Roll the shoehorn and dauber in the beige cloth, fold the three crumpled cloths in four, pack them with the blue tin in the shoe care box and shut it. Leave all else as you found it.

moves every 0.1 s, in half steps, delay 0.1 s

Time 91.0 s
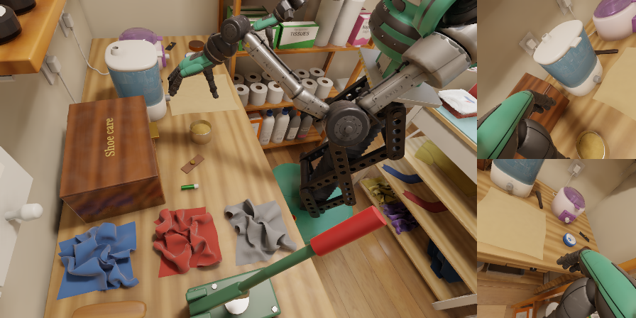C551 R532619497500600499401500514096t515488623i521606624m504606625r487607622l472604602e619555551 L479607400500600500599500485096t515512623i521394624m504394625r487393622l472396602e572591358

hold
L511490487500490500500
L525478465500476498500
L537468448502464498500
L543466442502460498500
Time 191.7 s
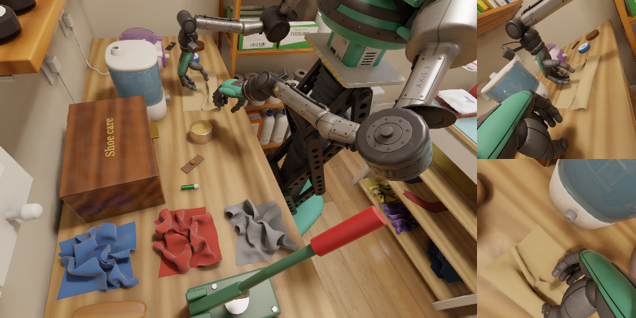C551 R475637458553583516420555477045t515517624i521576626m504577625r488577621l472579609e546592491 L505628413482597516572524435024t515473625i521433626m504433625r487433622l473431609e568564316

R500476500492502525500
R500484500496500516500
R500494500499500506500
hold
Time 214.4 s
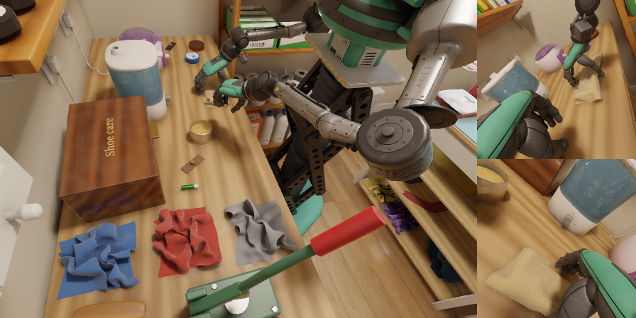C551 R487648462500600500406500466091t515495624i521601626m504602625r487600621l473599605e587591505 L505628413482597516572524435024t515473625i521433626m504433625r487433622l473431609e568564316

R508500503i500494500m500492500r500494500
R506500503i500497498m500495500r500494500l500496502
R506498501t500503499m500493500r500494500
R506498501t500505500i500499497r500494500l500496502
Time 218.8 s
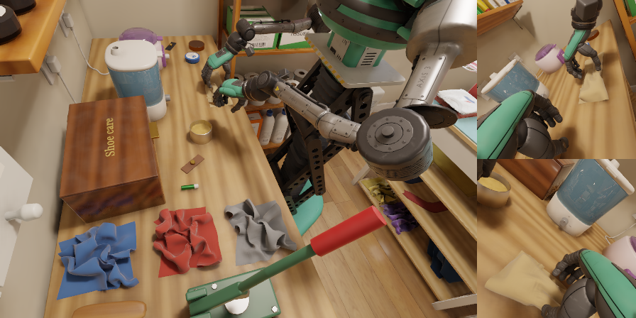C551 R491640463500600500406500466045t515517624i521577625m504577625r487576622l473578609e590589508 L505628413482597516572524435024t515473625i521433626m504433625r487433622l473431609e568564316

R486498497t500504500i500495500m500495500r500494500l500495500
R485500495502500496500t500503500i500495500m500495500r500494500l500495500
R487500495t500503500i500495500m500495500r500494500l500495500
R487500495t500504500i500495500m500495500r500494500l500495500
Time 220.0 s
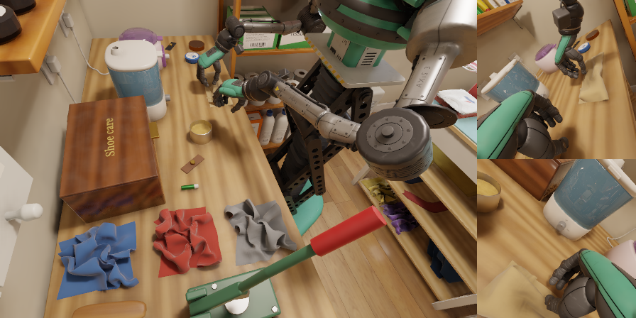C551 R484640461505600501406505466012t515531624i521558625m504557626r487557622l472560609e580592505 L505628413482597516572524435024t515473625i521433626m504433625r487433622l473431609e568564316

Rt500505500
hold
Rt500504499i500497499m500499499
Rt499502500i500499500m500500499
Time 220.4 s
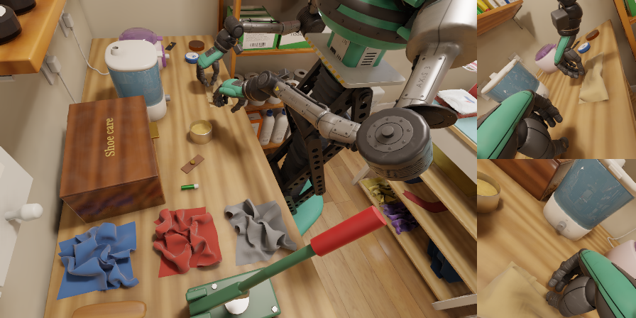C551 R484640461505600501406505466004t516536624i521555625m504556625r487557622l472558609e580592505 L505628413482597516572524435024t515473625i521433626m504433625r487433622l473431609e568564316

Ri500501500
Ri500501500m500501500
Ri500501500m500500501
R500506500502500496500
R500518500505500489500
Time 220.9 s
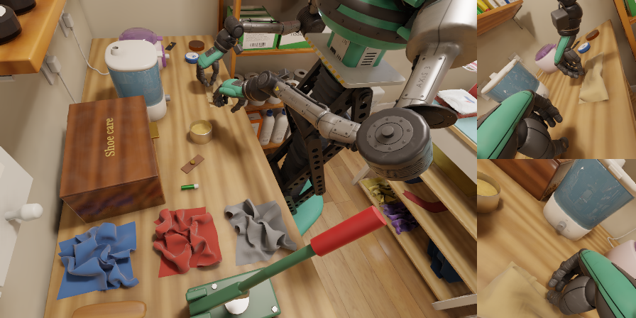C551 R484640461505600502406506466003t515538624i521556625m504556625r487557622l472558609e580592505 L505628413482597516572524435024t515473625i521433626m504433625r487433622l473431609e568564316

R500526500506500483500
R500528500506500483500
R500522500505500487500
R500516498
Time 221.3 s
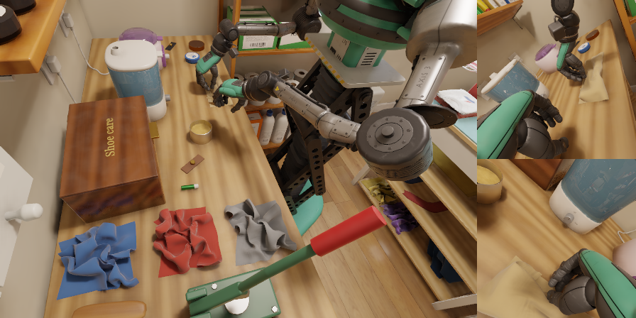C551 R484645461516599506407517466003t515538624i521556625m504556626r487557622l472558609e575593504 L505628413482597516572524435024t515473625i521433626m504433625r487433622l473431609e568564316

R500512500
R500510500
R500510500
R500512500
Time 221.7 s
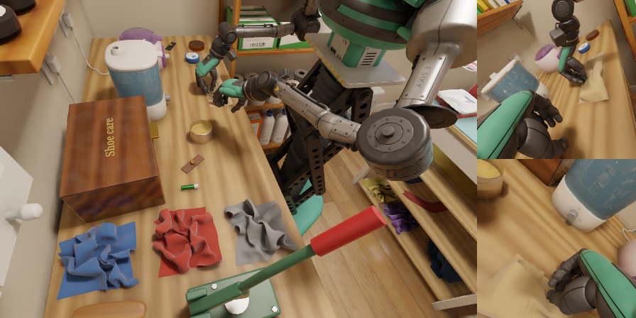C551 R484647461516598506407517466002t515538624i521556625m504556626r487557622l472558609e575593503 L505628413482597516572524435024t515473625i521433626m504433625r487433622l473431609e568564316

hold
R500504500t500498500i500501500m500501500r500501500l500501500
R502500500498500502500t500496500i500504500m500503500r500503500l500503500
R502500500498500504500t501498500i500503500m500502500r500501500l500501500
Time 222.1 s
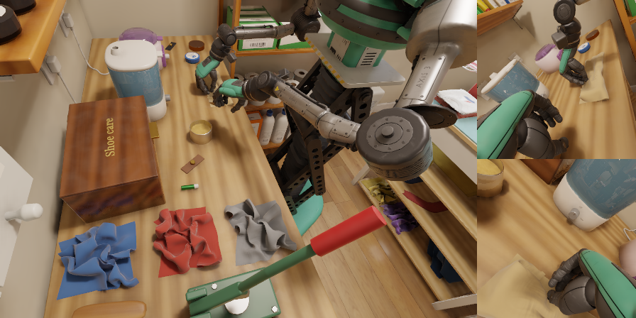C551 R484648461516599506407517466004t515537624i521556625m504556625r487558622l472560609e575593503 L505628413482597516572524435024t515473625i521433626m504433625r487433622l473431609e568564316

R500500502498500504500t501494500i500507501m500506500r500504500l500504500
R500500502498500504500t501497500i500504501m500502500r500501500l500501500
R500500500499500506500t500492500i500509500m500506500r500505500l500505500
R500502500499500506500t500497500i500506500m500502500r500502500l500502500
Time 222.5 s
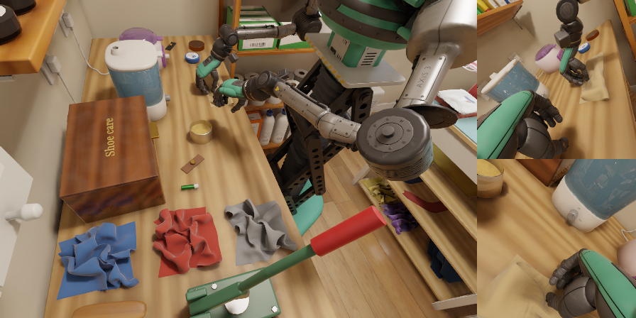C551 R484648461513599505407513466013t515532624i521560625m504560625r487561622l472563609e577593504 L505628413482597516572524435024t515473625i521433626m504433625r487433622l473431609e568564316

R500500500499500506500t500494500i500511500m500506500r500506500l500506500
R500500500498500504500i500508501m500504500r500503500l500503500
R500500500496500504500t500493501i500510501m500506501r500506500l500506500
R500502500497500506500m500503500r500503500l500503500
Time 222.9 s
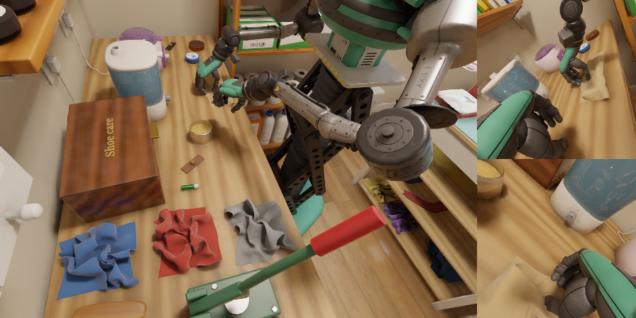C551 R484648461509600503406509466025t515527624i521569625m504566625r487566622l472568609e578593504 L505628413482597516572524435024t515473625i521433626m504433625r487433622l473431609e568564316

Rt499492500i501509500m500505500r500505500l500505500
R500502500498500504500i501506501m500503500r500502500l500502500
R500502500498500504500t500491500i501509500m500505500r500505500l500505500
R500502500498500504500i500506500
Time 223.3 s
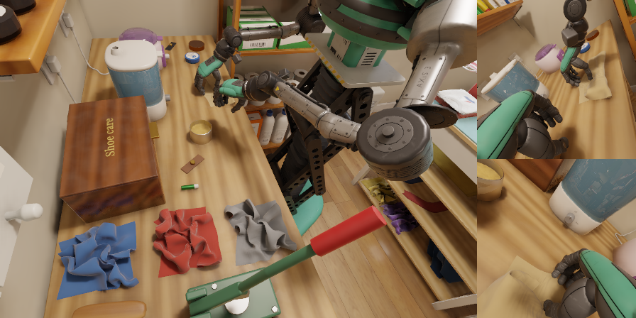C551 R484648461505600502406506466038t515520624i521575625m504571625r487571622l472573609e580592504 L505628413482597516572524435024t515473625i521433626m504433625r487433622l473431609e568564316

Rt500492500i500508500m500505500r501505500l500506500
R498502500l500503500
Rt500493499i500505500m500507500r500505500l500505500
Rt500496500
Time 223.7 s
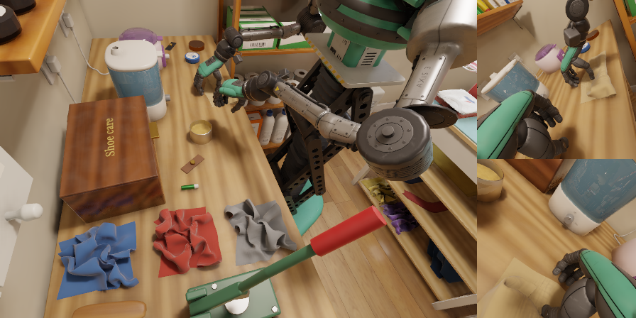C551 R484648461504600501406504466051t515513624i521580625m504576625r488576622l472578609e581592504 L505628413482597516572524435024t515473625i521433626m504433625r487433622l473431609e568564316

Rt500499500i500505500m500505500r500505500l500505500
R498500500t500502500m500502500
Rt500502500
Ri499501500
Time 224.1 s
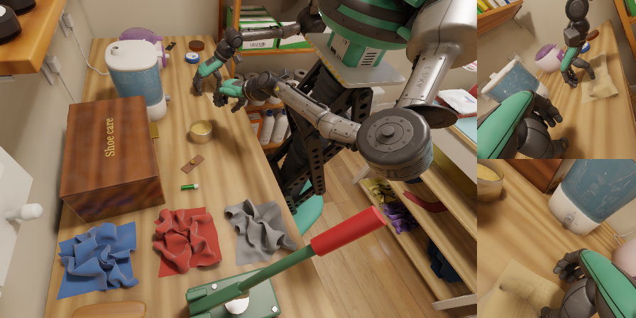C551 R484648461504600501406504466055t515512624i521584625m504580625r488581622l472583609e581592504 L505628413482597516572524435024t515473625i521433626m504433625r487433622l473431609e568564316

hold
Ri499499501
Ri500498501
hold
R500502500i500497500
R500502500500500502500t500504501m500496501r500496500l500497500
R504500502499500506500t500505500i500492499m500495500r500495500l500496500
R506496501497500508500t500505500i500496500m500495500r500495500l500496500
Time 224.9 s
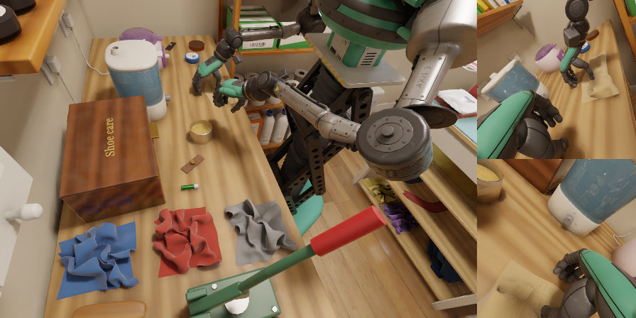C551 R484648461502600501406502466048t515515624i521580626m504577626r488578622l472581609e581592504 L505628413482597516572524435024t515473625i521433626m504433625r487433622l473431609e568564316

R506494501497500510500t500504500i500495500l500496500
R506496501497500508500i500499500r500495499l500494500
R504502500t500499500r500498500l500499500
R500506500498500502500t500502500i500498500m500499500r500498500l500498500
